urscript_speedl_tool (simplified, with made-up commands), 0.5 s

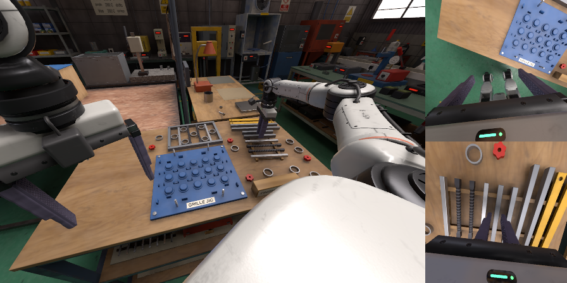R 258 457 624, 0 100 0, -5 0 100, 27. L -191 251 150, 0 100 0, 73 0 68, 128. Base. Head -43 39. Camera 1344, 0 63 78, 100 0 0

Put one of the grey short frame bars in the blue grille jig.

right: speedl(in_tool([0.000, 0.000, 0.001, 0.00, 0.01, 0.00]), a=5)
right: rq_move(255)
left: speedl(in_tool([0.000, 0.000, 0.000, 0.00, 0.00, 0.00]), a=5)
left: rq_move(0)
set_base([0.000, 0.000, 0.000])
set_head([0.00, 0.00])
